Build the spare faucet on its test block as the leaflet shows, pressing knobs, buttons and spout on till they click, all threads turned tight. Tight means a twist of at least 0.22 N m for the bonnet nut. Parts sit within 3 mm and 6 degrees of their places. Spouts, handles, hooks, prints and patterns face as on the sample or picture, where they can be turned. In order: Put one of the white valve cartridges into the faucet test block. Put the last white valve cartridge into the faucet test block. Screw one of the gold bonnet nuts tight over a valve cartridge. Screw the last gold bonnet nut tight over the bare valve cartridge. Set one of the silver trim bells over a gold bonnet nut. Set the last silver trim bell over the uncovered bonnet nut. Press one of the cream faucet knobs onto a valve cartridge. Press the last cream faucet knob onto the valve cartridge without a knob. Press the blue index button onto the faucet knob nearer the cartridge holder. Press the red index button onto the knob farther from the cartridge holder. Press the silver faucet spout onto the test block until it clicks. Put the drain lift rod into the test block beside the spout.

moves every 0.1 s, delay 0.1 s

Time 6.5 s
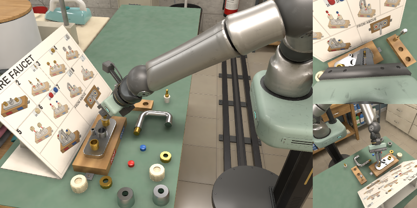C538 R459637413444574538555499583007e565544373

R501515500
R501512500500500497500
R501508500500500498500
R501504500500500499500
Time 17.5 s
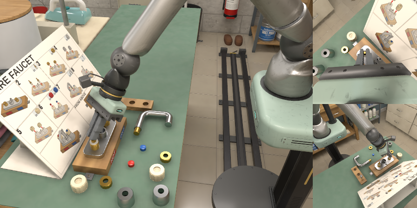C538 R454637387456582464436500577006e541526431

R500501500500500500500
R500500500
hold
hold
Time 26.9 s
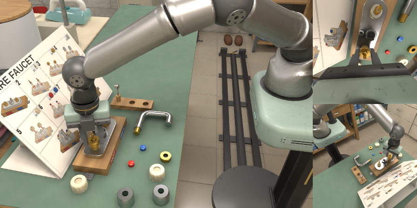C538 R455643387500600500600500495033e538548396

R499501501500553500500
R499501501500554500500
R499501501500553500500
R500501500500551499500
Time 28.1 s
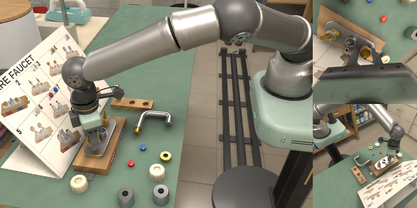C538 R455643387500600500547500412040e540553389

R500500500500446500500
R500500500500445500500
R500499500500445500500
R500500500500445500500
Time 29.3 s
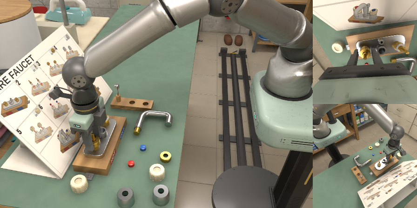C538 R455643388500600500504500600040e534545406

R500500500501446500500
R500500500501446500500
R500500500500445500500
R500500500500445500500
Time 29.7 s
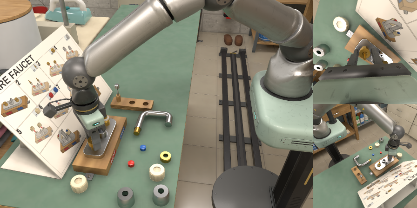C538 R455643387499600500429500570040e532544413

R501500500500445500500
R500500500500445499500
R500500500500445499500
R500501500500445500500
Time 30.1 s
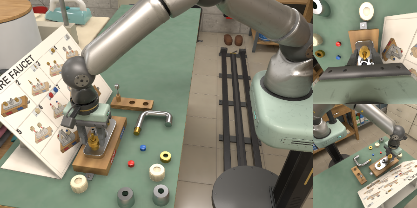C538 R455643387500600500400500494040e529545419

R500500500500445500500
R500500500500446500500e496501511
R500500500499446500500
R501500500499445500500
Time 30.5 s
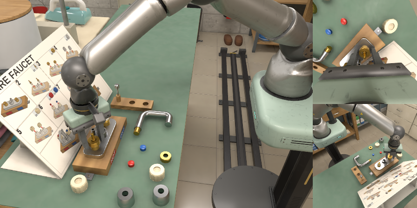C538 R455643387500600500437500422040e527546425

R500500501500445500500
R500500500500447500500
R500500499500457500500
R500500500500469500500
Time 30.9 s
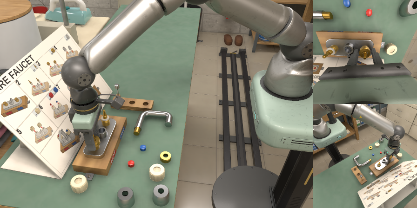C538 R455643387500600500509500400040e525548431

R500500500500483500500
hold
hold
R500500500500501500460
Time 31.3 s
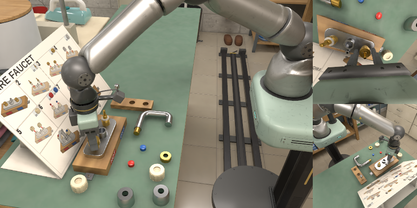C538 R455643387500600500524500403040e525548432

hold
hold
hold
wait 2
R500500500500511500500
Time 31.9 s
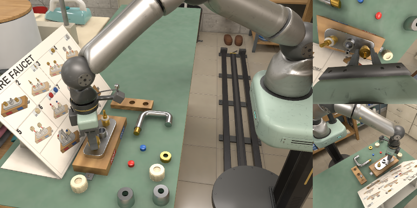C538 R455643387500600500523500403033e525548432

R500500500500525500500
R500500500500539500500
R500500500500550500500
R500500500500554500500
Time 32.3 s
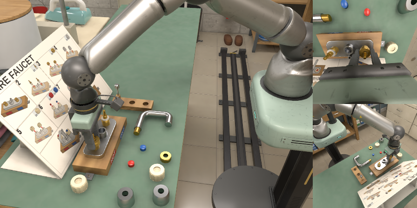C538 R455643388500600500468500405033e526546428

R500500500500555500500
R500500500500555500500
R500500499500555500500e507497483
R500500499500555500500
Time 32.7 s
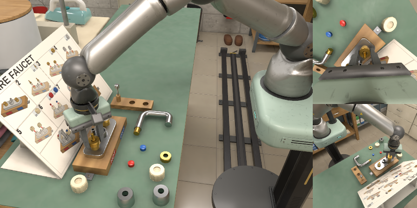C538 R455643388500600500408500460033e529545422

R500500499500555500500
R499500499500554500500
R499500499500554500500
R499500499500555500500
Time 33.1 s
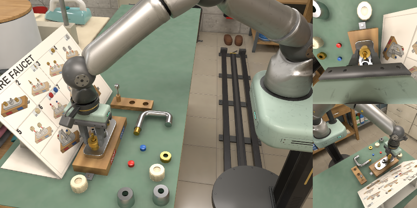C538 R455643388500600500409500541033e531544416

R499500499500555500500
R499500499500555500500
R499500499500555500500
R498500500500555500500
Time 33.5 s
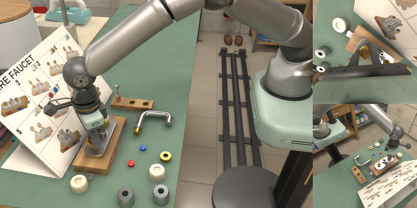C538 R455643387500600500469500595033e533544410

R498500500500555500500
R498500500500555500500
R498500500500555500500e505505483
R498500500500555500500
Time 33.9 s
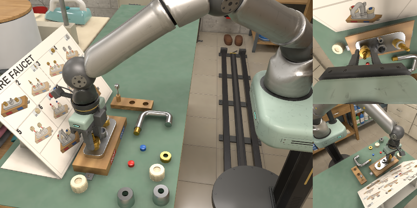C538 R455643387500600500550500586033e535546403

R498500500501555500500
R499500501501555500500
R499500501501555500500
R499500501501555500500
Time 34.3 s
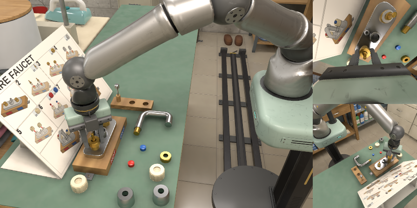C538 R455643387500600500598500520033e537548397

R499500501501555500500
R499500501500555500500
R499500501500555500500
R499500501500555500500e504511486
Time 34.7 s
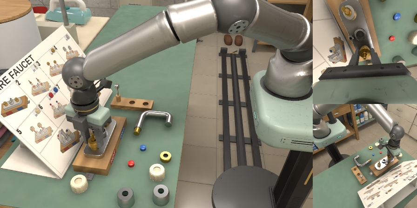C538 R455644387500600500581500441033e539551392

R500500501500553500500
R500500501500543500500
R500500501500531500510
R500500500500517500507
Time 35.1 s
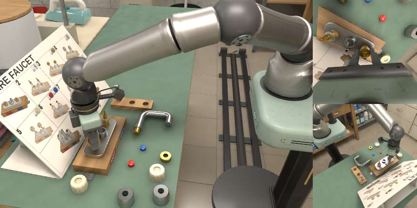C538 R455643387500600500528500404043e540554388

R500501500500504499500
R500501500500489499500
R500501501500476500500
R501500500500462500500
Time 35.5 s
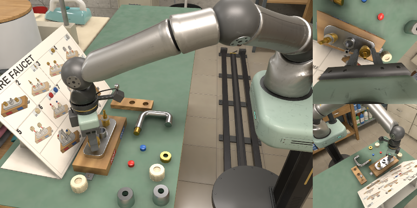C538 R455644388500600500540500409040e540554389

R500500500500450500500
R500499500500446500500
R500500500500445500500
R500500500500445500500
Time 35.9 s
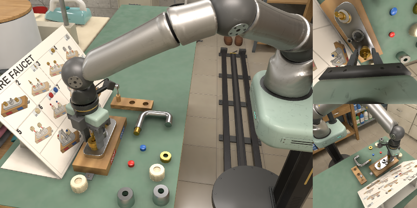C538 R455644387500600500593500465040e538550394

R500500500500445500500e497494510
R500500500500445500500
R500500499500445500500
R500500501500445500500
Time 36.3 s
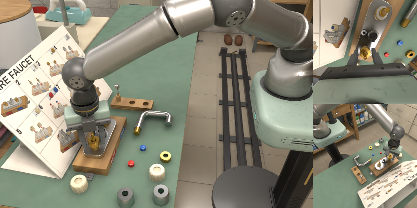C538 R455644387500600500589500546040e537548399

R500500500500445500500
R500499500500446500500
R500500500500446499500
R500500500500445499500
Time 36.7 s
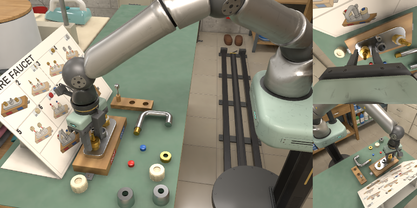C538 R455644387500600500526500597040e534545405

R500500500500445500500e496497511
R500500500500445500500
R500500499500445500500
R500500500500445500500
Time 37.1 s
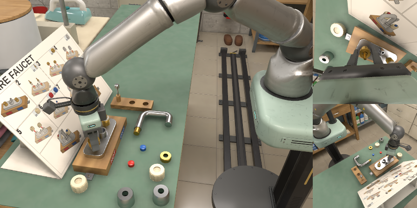C538 R455644387500600500445500584040e532545411

R501500500500445500500
R500500500500445500500
R500500500500445500500
R500500500500446500500
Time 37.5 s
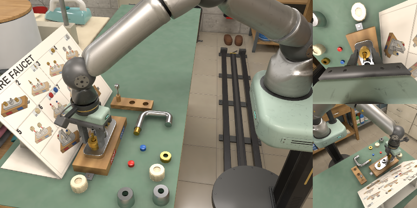C538 R455643387500600500401500515040e530544418

R500500500500446500500
R500500500500445499500
R500500500500445500500
R500500500500445500500e496502511
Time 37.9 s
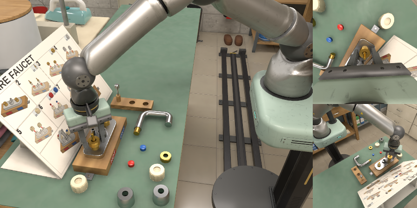C538 R455644387500600500423500437040e528545424

R500500500500445500500
R500501500500445500500
R500501501500448500500
R500500500500457500500
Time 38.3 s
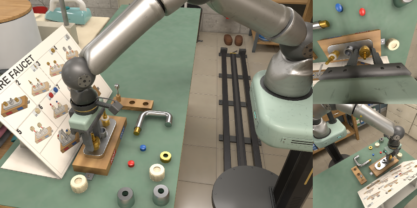C538 R455644387500600500494500400040e526547429

R500500500500469500500
R500500500500484500500
R500500500499495500500
hold
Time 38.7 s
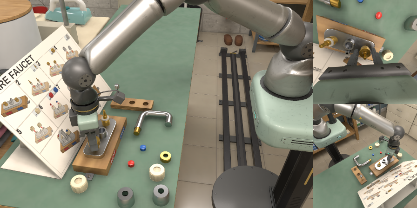C538 R455644387500600500523500403040e525548431

R500500500500500500460
hold
hold
hold
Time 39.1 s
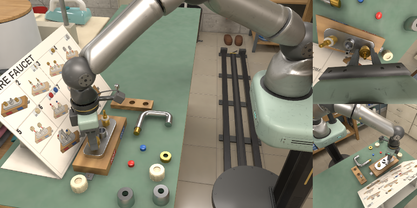C538 R455644387500600500524500403033e525548432

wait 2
R500500500500511500500
R500500500500524500500
R500500500500537500500
R500500500500547500500
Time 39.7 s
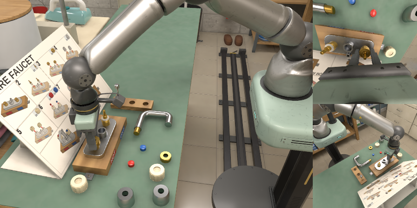C538 R455644387500600500490500400033e526547429

R500500500500551500500
R500500500500552500500
R500500500500552500500
R500500499500552500500
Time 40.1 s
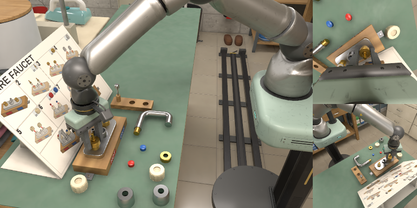C538 R455644388500600500429500429033e527546425

R500500499500552500500e506498483
R500500499500552500500
R499500499500552500500
R499500499500552500500
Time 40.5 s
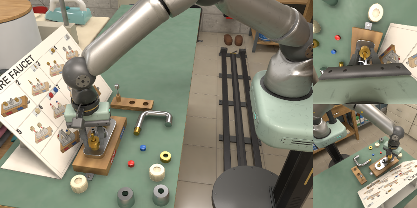C538 R455644388500600500401500511033e530544418

R499500499500552500500
R499500499500551500500
R499500499500551500500
R499500499500552500500
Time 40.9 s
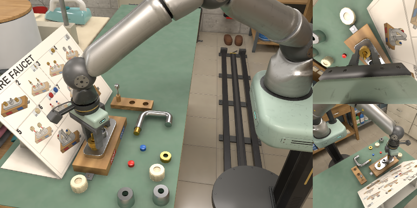C538 R455644388500600500437500578033e532544412

R499500500500552500500
R499500500500552500500
R498500500500552500500
R498500500500552500500
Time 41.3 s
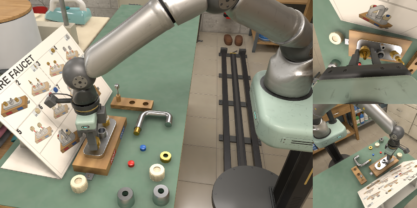C538 R455644387500600500511500599033e534545406

R498500500500552500500e505505484
R498500500500552500500
R499500500501552501500
R499500501501552501500
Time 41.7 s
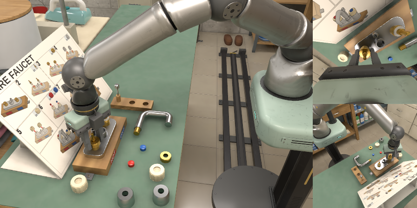C538 R455644387500600500579500561033e536547400

R499500501500552500500
R499500501500552500500
R499500501501552500500
R499500501501552500500
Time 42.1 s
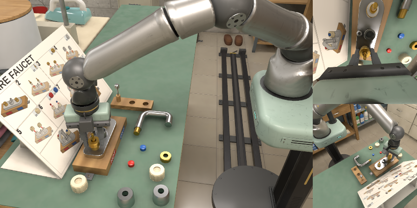C538 R455644387500600500599500487033e538549395

R499500501500552500500
R499500501500552500500
R499500501500552500500e504510487
R500500501500550500500
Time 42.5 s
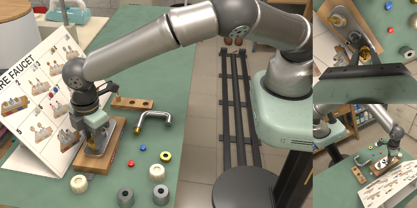C538 R455644387500600500560500420033e539553390

R500500500500541500500
R500500500500529500500
R500500500500516500500
hold
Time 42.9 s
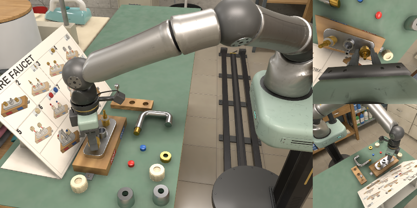C538 R455644387500600500519500402032e540555387

hold
hold
R500500500500501499510
R500500500500501499508
hold
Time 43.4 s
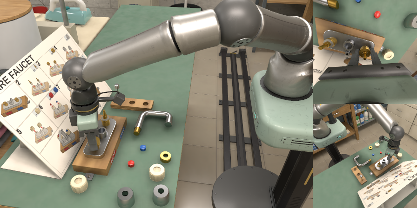C538 R455644387500600500519500402041e540555387

hold
R500500501500499500500
R500500501500493500500
R500500500500485500500
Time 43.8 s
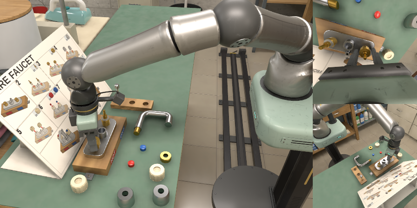C538 R455644388500600500523500403040e540555388

R500500500500476500500
R500500500500470500500
R500500500500474500500
R500500500500481501500
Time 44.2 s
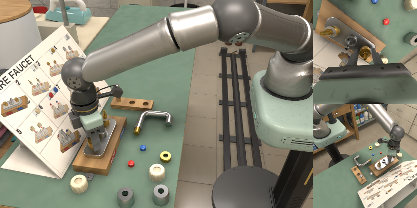C538 R455644387501600500558500418040e539553390

R500500500500490500500
R500500500500497500500
hold
R501500499500500500460
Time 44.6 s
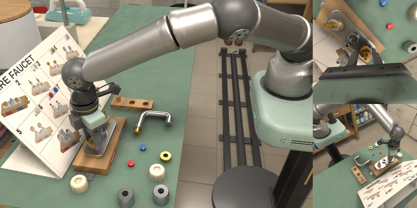C538 R455644387500600500565500424040e539553390

hold
hold
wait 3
R500500501500509500500
R500500501500517500500
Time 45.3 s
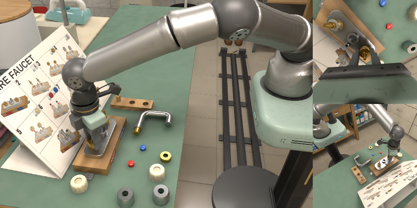C538 R455644387500600500564500423032e539553390

R500500500500520500500
R500500500500520500500
R500500500500514500500
hold
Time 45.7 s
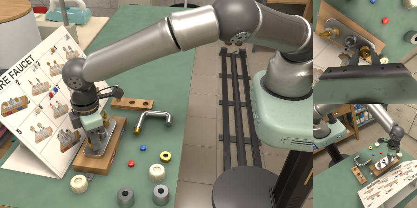C538 R455644387500600500543500410032e540554389

hold
R500500500500503500510
R500500500500503500508
hold
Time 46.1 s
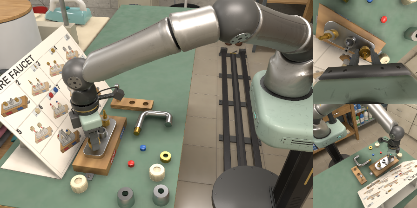C538 R455644387500600500541500409042e540554389

hold
R500498500
R500491500
R500481500500498500500
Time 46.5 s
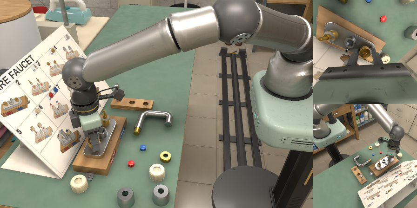C538 R455643387500600500539500408040e540553389

R503470500500491500500e508486501
R509465500500482500507
R523474499500468500500
R535488500500455500500
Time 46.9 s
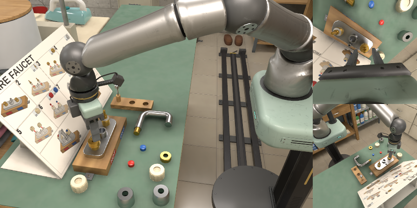C538 R458630387500600500557500418047e546543390

R538498499500449500500
R537501500501448500500
R535502500501448499500
R534502499500448499500
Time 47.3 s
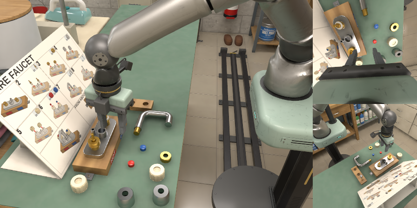C538 R475630387500600500598500481047e556529395

R533502500500448499500
R533501500500448500500
R532501499500448500500
R532502499500448500500
